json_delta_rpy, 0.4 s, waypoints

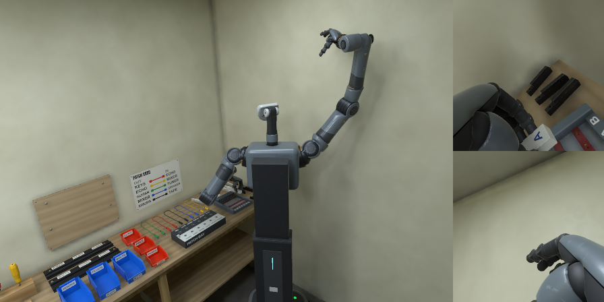R 187 -266 1941, 73 54 -42, 57 -14 81, 96, tips 17 -13 122, 29 106 123, 6 107 125, -18 107 121. L 398 295 965, 3 -2 -100, -83 56 -4, 16, tips 17 -30 123, 25 -63 124, 6 -62 125, -13 -41 58. Base. Camera -1454 -131 1916, 92 24 -32, 23 -97 -8

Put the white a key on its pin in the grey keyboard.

{"right": {"position": {"x": 0.1, "y": -0.3, "z": 0.0}}, "left": {"position": {"x": -28.8, "y": -35.1, "z": -31.6}, "rotation": {"roll": -0.2, "pitch": 0.2, "yaw": 0.1}, "grip": 0.02, "thumb": {"thumb_x": 3.0, "thumb_y": -28.1, "thumb_z": -11.6}, "index": {"index_x": -1.0, "index_y": 12.9, "index_z": -4.5}, "middle": {"middle_x": 0.0, "middle_y": 15.9, "middle_z": -7.1}, "ring": {"ring_x": 0.0, "ring_y": -0.6, "ring_z": -0.8}}}
